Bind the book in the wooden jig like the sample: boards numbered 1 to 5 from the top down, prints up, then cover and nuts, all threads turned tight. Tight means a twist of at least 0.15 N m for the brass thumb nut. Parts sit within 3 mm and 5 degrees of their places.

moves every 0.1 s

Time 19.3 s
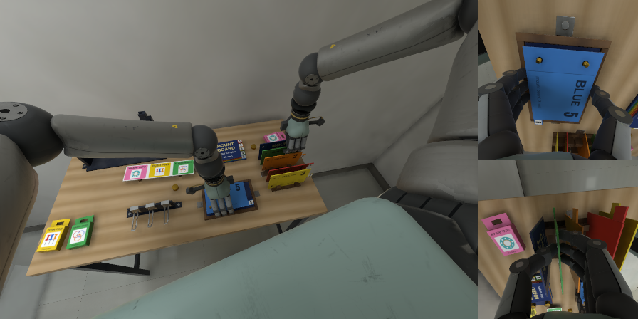C555 R551641361501600492518491402000t500492643i523508646m500508646r477508646e592520328 L483658318507600500481501598099t500561645i523445647m500445647r477445647e415554299 E478555

R500493497t500508496i500495498 Lt500501500i500499499m500499499r500499499
R500483497m500495498r500495498 Li500498500m500499500r500499500
R499471498i500495498 L500493498t500505500i500494500m500495500r500495500
R499461498r500494498 L500483498t500507500i500491500m500492500r500492500
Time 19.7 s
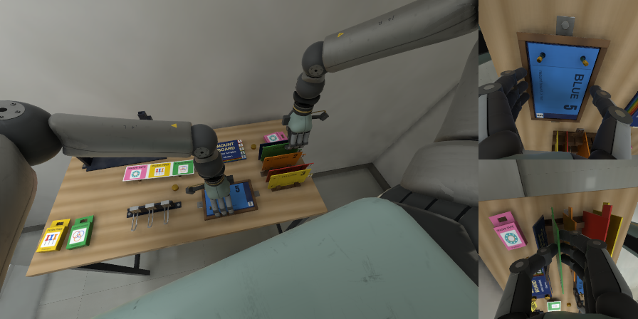C555 R551632361501600492518492402000t500492643i523508646m500508646r477508646e594516325 L483656317507600500481501598105t500564645i523441646m500441646r477441646e415553299 E478555

R499454498 L501475500503504499500t500508500i500490500m500490500r500490500
R499449498 L504471502506509498500t500507500i500491500m500491500r500491500
R497454496497502500500 L507469503510514497500t500503500
R495467492494507502500 L511467504513519496500
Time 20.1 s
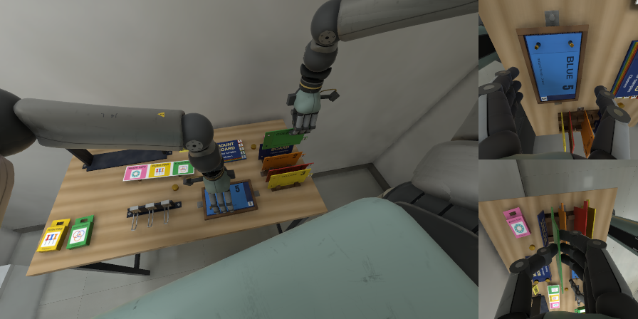C555 R550613360500599489515489402000t500492643i523508646m500508646r477508646e596507318 L485643319512599510497490599122t500571645i523431646m500431646r477431646e412545298 E478555

R493481489491512504500 L512466505515523495500e490477493
R492492487489514504500 L513465506516524494500e484478490
R490498484487516505500 L514463506517525494500
R488500481486519506500 L513463506517525494500
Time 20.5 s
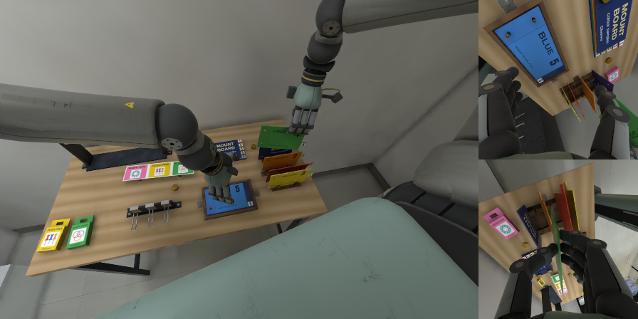C555 R546609354489596474494473404000t500492643i523508646m500508646r477508646e598508317 L492627323527592527531465589122t500571645i523431646m500431646r477431646e406536294 E478555

R488501480485521507500 L513463507517525494500
R487501479483522508500 L513464507517524494500
R487501478483522508500 L512469506515521495500
R488502478484522507500 L510475504512518496500
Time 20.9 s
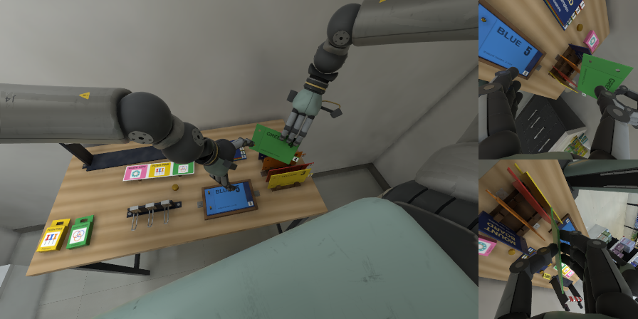C555 R541610346469586460471451418000t500492643i523508646m500508646r477508646e607518317 L497614326543583535552446566122t500571645i523431646m500431646r477431646e397532289 E478555

R488502478484522507500 L509479504510516496500
R488501478484521508500 L509482505509514496500
R487501477484521508500 L512488507509513497500
R487502477484522507500 L517498509508511497500e504508505
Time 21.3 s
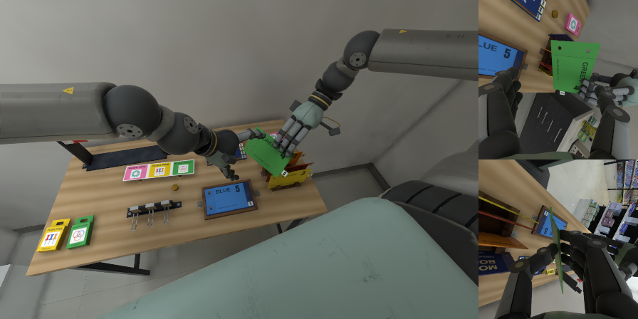C555 R534611336443569455453428449000t500492643i523508646m500508646r477508646e619533310 L504607329556575535562434542122t500571645i523431646m500431646r477431646e393534287 E478555

R489502480485520506500 L519507510505507498500
R491501484488516506500 L516513508502503499500
R494500489492510504500 L510511505
L503505501
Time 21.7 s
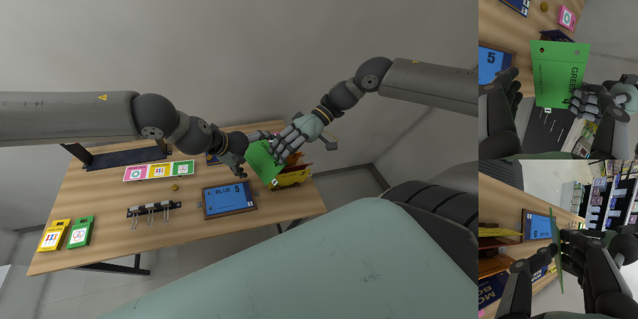C555 R530612330430558458450418471000t500492643i523508646m500508646r477508646e627547300 L509611333559573535563432537122t500571645i523431646m500431646r477431646e397538291 E478555

hold
R499499498
hold
hold
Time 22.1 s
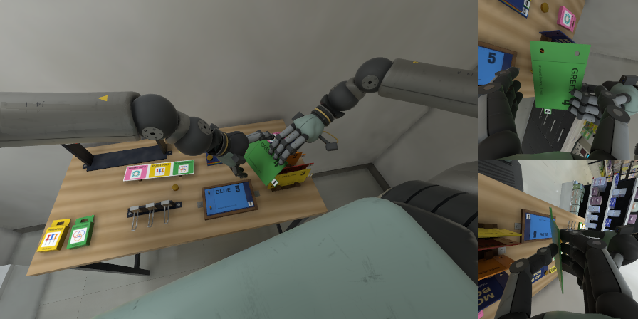C555 R530612330430557458450418471000t500492643i523508646m500508646r477508646e628548300 L510611333559573535563432537122t500571645i523431646m500431646r477431646e398538291 E478555

hold
R501500498 L500499498
L500499498
hold
hold
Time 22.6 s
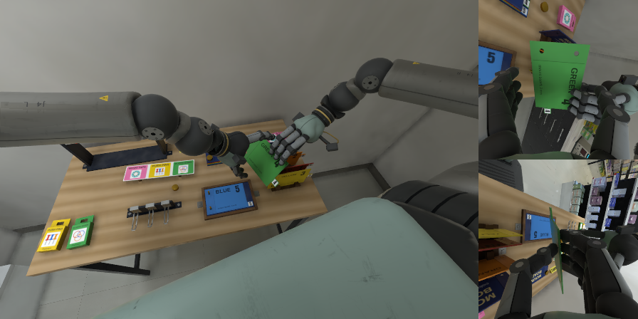C555 R530612330430557458451418471000t500492643i523508646m500508646r477508646e628548300 L510611333559573535563432538122t500571645i523431646m500431646r477431646e398538291 E478555

L502506502501500498500t500497500i500502500m500503500r500502500
L505512506501500497500t500494500i500506500m500506500r500506500
L507513506
L507510505500499498500i500505500m500505500r500505500
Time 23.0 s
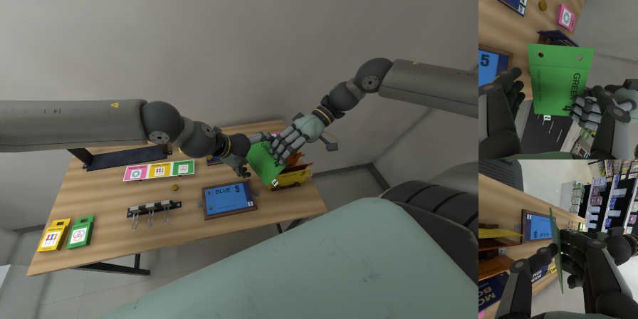C555 R530612330430557458450418471000t500492643i523508646m500508646r477508646e628548300 L512616335561571535561430537112t500566645i523436647m500436646r477436647e399543292 E478555

L506507503t500498500i500505500m500505500r500505500
L504505501t500498500i500505500m500506500r500505500
L502502500501500500500t500497500i500505500m500506500r500505500
L500500499t500497500i500505500m500506500r500505500
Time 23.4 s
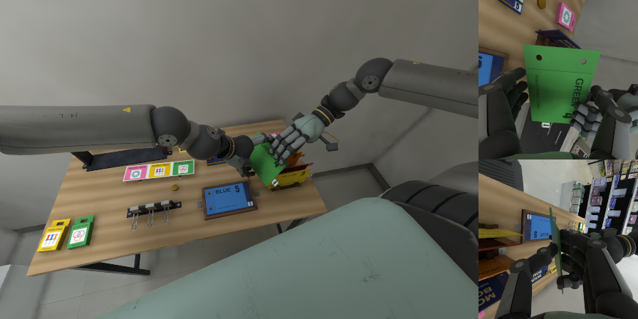C555 R530612330430557458451418471000t500492643i523508646m500508646r477508646e628548300 L514618336561570536560429537103t500563645i523441646m500443646r477442646e401546293 E478555

Lt500496500i500505500m500506500r500505500
Li500506500m500501500r500505500
Lt500496499i500506500r500506500
Lt500499500i500501500m500502500r500501500
Lt500495501i500502501m500505501r500503501
Lt500492502i500504501m500506501r500504501
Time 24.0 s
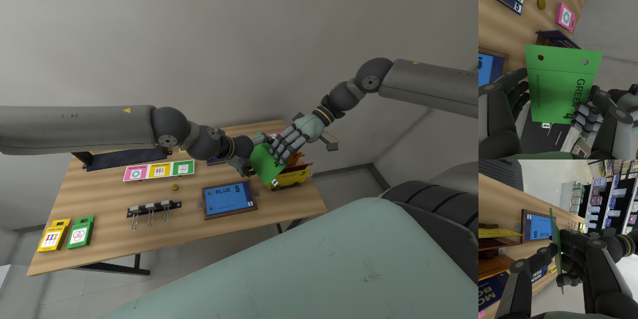C555 R530612330430557458451418471000t500492643i523508646m500508646r477508646e628548300 L514618336561570536560429537097t500560645i523445647m500446646r477445646e401546293 E478555

Rt500507497i500494497m500496499r500494497 Lt500491502i500505501r500506501
Lt500490500i500507500m500507500r500507500
Lt500490500
L499498499
Lt500490501
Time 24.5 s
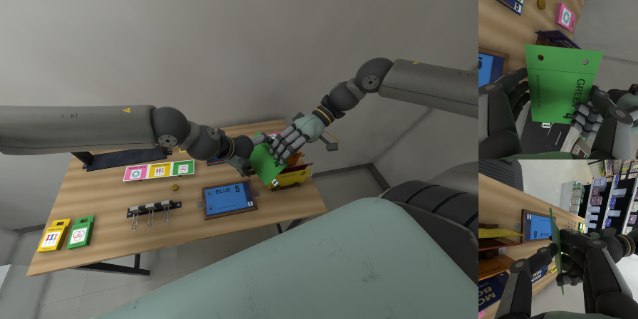C555 R530612330430557458451418471000t500492643i523508646m500508646r477508646e628548300 L514618336561570536560429537096t500559645i523446646m500446646r477446646e400546293 E478555

hold
L499499498
hold
Rt500504499i500497499m500498499r500497499
R500499498t500500499i500500501m500499500r500499500
R504495501t500499500i500501500m500501500r500501500
R511490505501500500500
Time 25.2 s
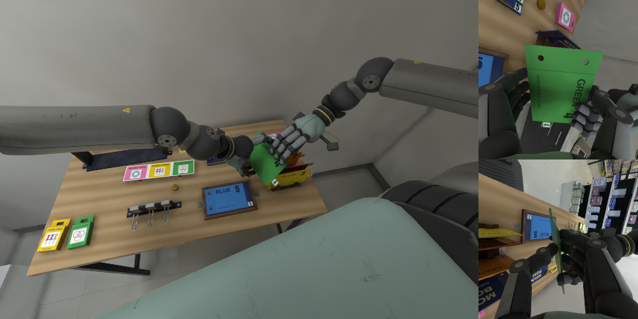C555 R531611330430557458451418471001t500490643i523509646m500509647r477509646e628548300 L514618336561570536560429537096t500560645i523447646m500447646r477446646e400546293 E478555

R515490507504496499500t500499500i500501500m500501500r500501500 L495503496499499501500
R515496505507490497500i500502500m500501500 L488508491498498501500
R512503503511485494500t500496501i500504500m500505500r500504500e488477518 L483511489496493502500
R510507501514481493500t500495501i500505500 L483513489491487503500
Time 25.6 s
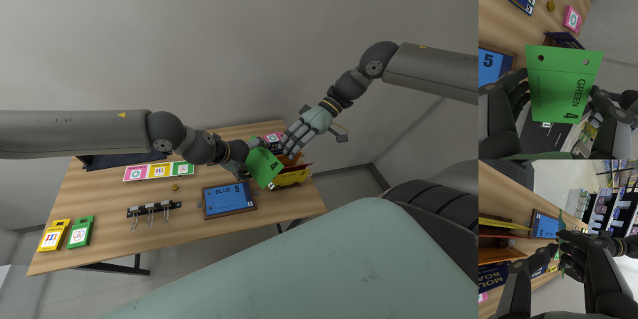C555 R537610333438565456452424456004t500489643i523511646m500511647r477511646e626543303 L509621334558573537559431543096t500560645i523447646m500447646r477446646e398546292 E478555

R511509499516479493500t500495501m500504500r500504500 L485513488487482505500
R512509499517479493500t500496501 L487514488486479506500
R513509499517478492500 L487515487485477507500e523491511
R512509499516478492500 L486515488484477507500e526489511
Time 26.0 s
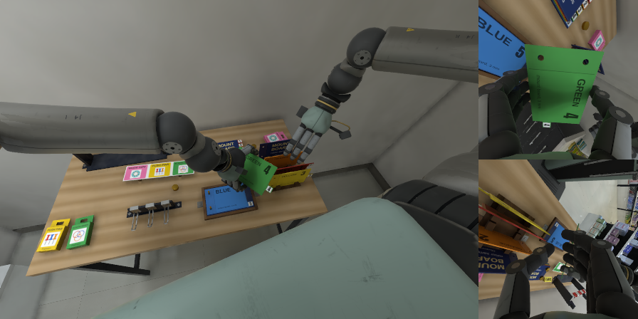C555 R544614333461581457464443426012t500485644i523514646m500515647r477514646e620533309 L503628329540584535546448572096t500560645i523447646m500447646r477446646e405544295 E478555

R511509499516478492500 L484516489483477507500e525493510
R511510498517479493500 L484516489483476507500e522500509
R511509498516479493500 L485515488484476507500
R512509498516479493500 L485516488484477507500
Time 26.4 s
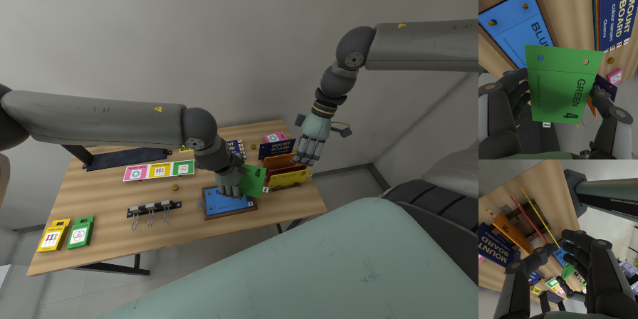C555 R549619333483594469487467407013t500484644i523514646m500515647r477515646e616527311 L496636324520595523521473594096t500560645i523447646m500447646r477446646e414543299 E478555

R511509499515481494500e494487500 L485515489485478507500
R509508499512485494500e494487500 L487514490486480506500
R507510498510487495500e495493502 L488514491488482505500
R506516498510488496500 L489515493489484505500e514501504
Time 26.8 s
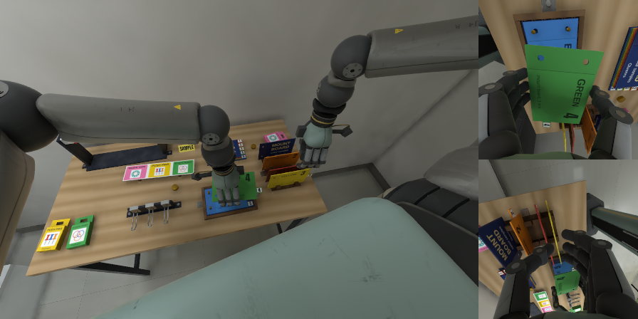C555 R554624334497599485510485402013t500484644i523514646m500515647r477515646e614522311 L490643320506600506492494599096t500560645i523447646m500447646r477446646e419546301 E478555

R505520498508491497500 L492517495492488504500e514497503
R503521498 L496520497496493502500e510505503
R501516498e495503507 L498517497498497501500
R499506500e496500504
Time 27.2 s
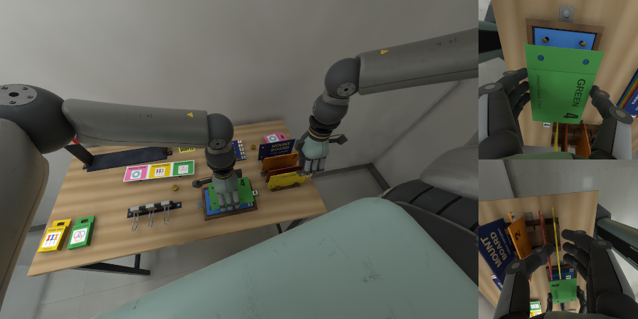C555 R556633334501600492518492402013t500484644i523514646m500515647r477515646e613524313 L487651319502600498479502598096t500560645i523447646m500447646r477446646e423549302 E478555

Re499504501
hold
R499499498500499500500
hold
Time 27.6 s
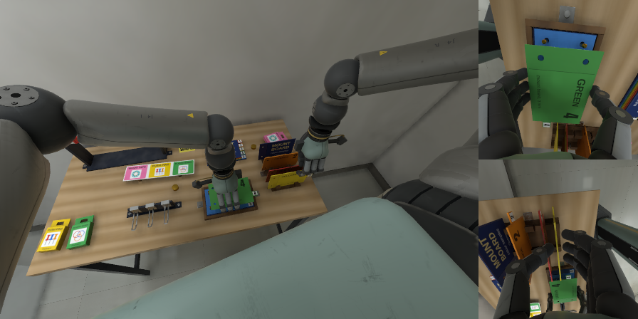C555 R556633334501600492518491402013t500484644i523514646m500515647r477515646e613524314 L487651319502600498479502598096t500560645i523447646m500447646r477446646e423548302 E478555

L499500499
hold
hold
R499499498 L499500499
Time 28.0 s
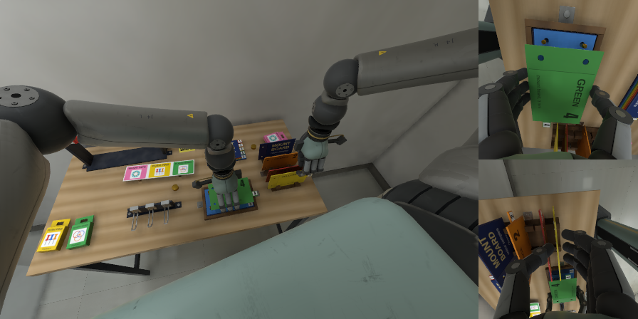C555 R555633334501600491518491402013t500484644i523514646m500515647r477515646e613524313 L487651319502600498479502598096t500560645i523447646m500447646r477446646e423549302 E478555

hold
R499499499
hold
hold
R500505498t500501500i500499500m500498500r500499500 L495500497
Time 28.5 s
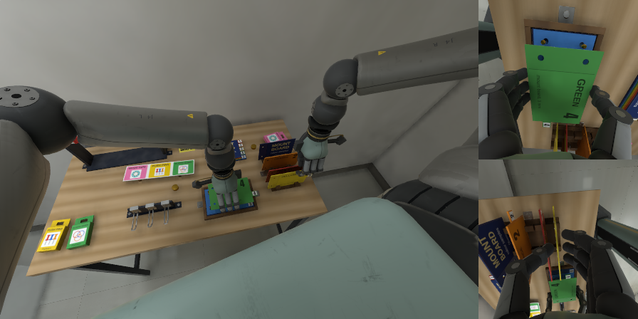C555 R555633334501600491518491402013t500484644i523514646m500515647r477515646e612524314 L487652319502600498479502598096t500560645i523447646m500447646r477446646e423549302 E478555

R501512498t500499500i500501500m500499500r500500501 L490501496500501499500
R501514498t500503499i500499500m500498499r500498499 L489503496
R500512499t500500501m500499500r500499500 L491505497
R500509499t500501500m500501500 L495507498
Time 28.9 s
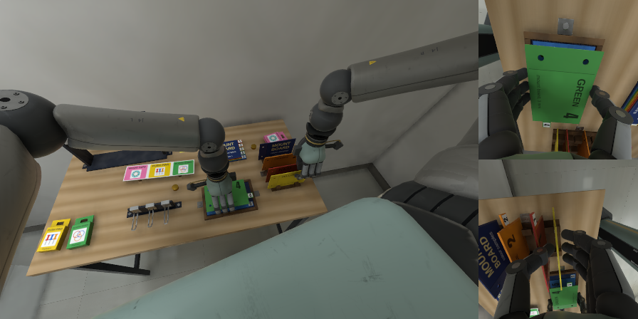C555 R556639334501600491518491402010t500485645i523514646m500513646r477513646e612526316 L483654318503600498480502598096t500560645i523447646m500447646r477446646e419550301 E478555

R500506498t500503499i500499500m500498500r500497500 L498508499
R500503499t500501500m500499500r500499500 L500510499
Ri500501500m500499500 L500511498
Rt500504499i500498499m500498499r500498499
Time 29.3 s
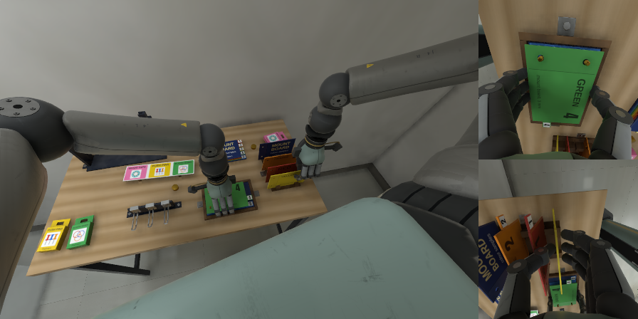C555 R556641334501600492518492402007t500487644i523513646m500512646r477512646e611527317 L483658318502600498480503598096t500560645i523447646m500447646r477446646e420553301 E478555

Rt500509496i500495498m500495498r500495498 L499501500
Rt500510496i500494498m500494498r500494498
Rt500508497i500495499
Rm500496499r500496499 L500499498
R499499498r500496499
L500499498
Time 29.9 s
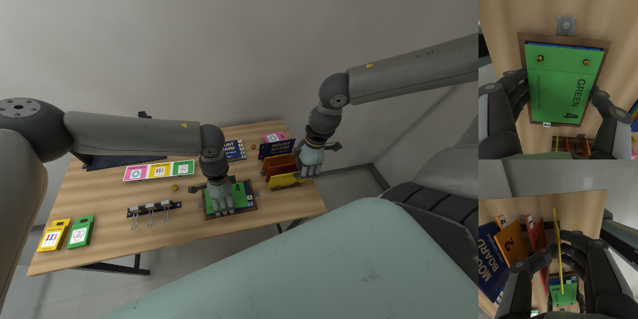C555 R556641334501600491518491402000t500492642i523509645m500509645r477509646e611527317 L483658318502600498480502598096t500560645i523447646m500447646r477446646e420553301 E478555

Rt500504498m500497499 L501499498
Rt500503499i500498500r500497499
Rt500502500i500499500m500498500r500498500 L500499499
Rt500501500m500499500
Rr500499500
Rt500504498i500498499m500497499r500497499 Lt500494501i500502500m500503500r500503500
R500500499t500508496i500496498m500495498r500495498 Lt500501500i500500501m500500501r500500501
Li500499500m500499500r500499500
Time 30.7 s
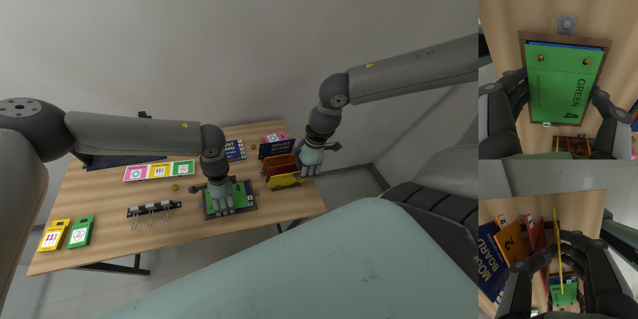C555 R556641334501600491518491402000t500492643i523509645m500509646r477508646e611527317 L483658318503600498480502598098t500561645i523446647m500446646r477445647e420553301 E478555

Rt500508497i500496499r500495498
Lt500501500i500499500m500499500r500499500
Li500499500m500499500r500499500
Lt500505500i500495500m500495500r500495500
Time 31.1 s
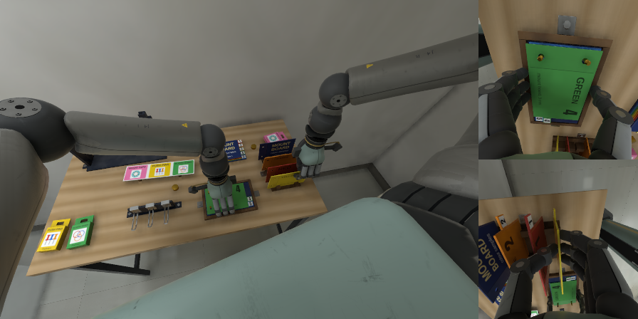C555 R556641334501600491518491402000t500492643i523509646m500509646r477508646e611527317 L483658318503600498480502598100t500562645i523445646m500444646r477444646e420553301 E478555

Lt500506500i500491500m500491500r500492500
Lt500508500i500489500m500489500r500489500
Lt500507500i500490500m500490500r500490500
Lt500503500r500494500
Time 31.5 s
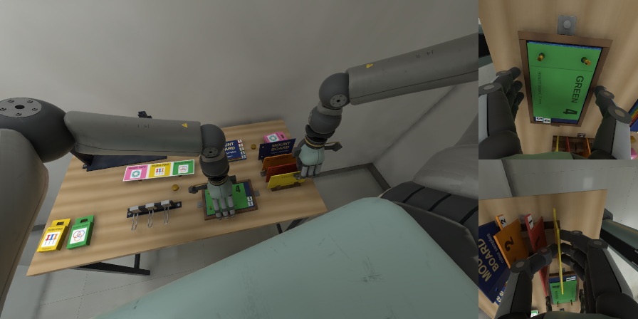C555 R556641334501600491518491402000t500492643i523509646m500509646r477508646e611527317 L483658318503600498480502598122t500571645i523432647m500432646r477432647e420553301 E478555

Lm500498500
hold
hold
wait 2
R499493499
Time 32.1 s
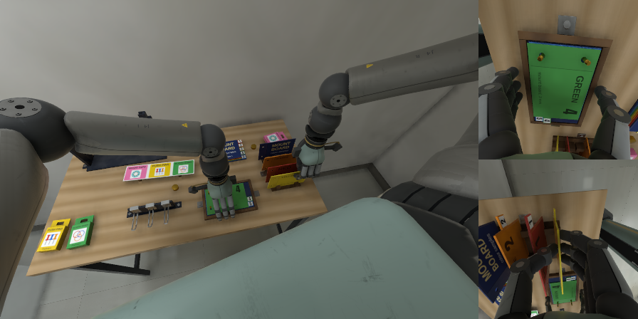C555 R556641334501600491518491402000t500492643i523509646m500509646r477508646e611527317 L483658318503600498480502598122t500571645i523431647m500431646r477431647e420553301 E478555

R500483498i500495498
R499471498 L499493499
R499460498 L500483498501501499500
R500454498 L502475499503504498500
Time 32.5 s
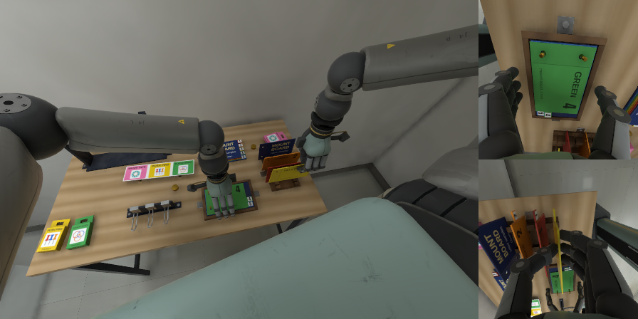C555 R556629333501600492518492402000t500492643i523509646m500509646r477508646e614523311 L483655317503600499481502598122t500571645i523431647m500431646r477431647e419551300 E478555

R499451498500500499500e501475483 L504471501506509498500
R497455498498503500500e494466484 L507468503510515497500e493475496
R494466498494508502500e492473490 L509468504513520495500e489475494
R491480498491512504500e494489498 L511466505515522494500
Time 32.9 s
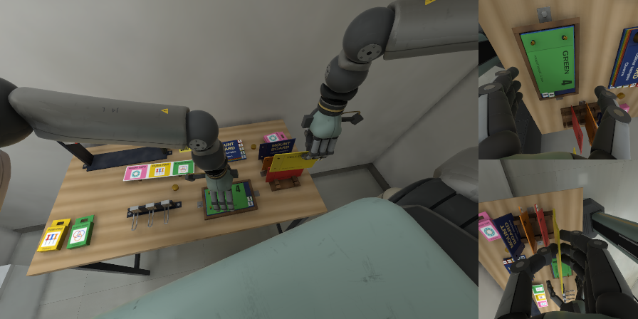C555 R554610333498599486510487401000t500492643i523509646m500509646r477508646e613512305 L487640320511598514506486599122t500571645i523431647m500431646r477431647e415541299 E478555

R489492499489514504500e497501505 L513465506516524493500
R488499499487516505500e499507508 L514463507516525493500
R485501498486519507500 L513463506516526493500
R483501497485521507500 L513463506517526493500
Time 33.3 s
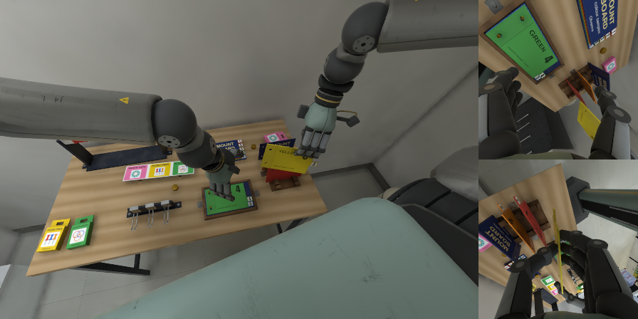C555 R548609333483594469487467407000t500492643i523509646m500509646r477508646e613514307 L494623323530591529539460583122t500571645i523431647m500431646r477431647e406533294 E478555

R483501496484521507500 L512464506517524493500
R484502497484522508500 L511468505515522494500
R484502497484522508500 L509474504512518495500
R485502496484522507500 L509479505510515495500
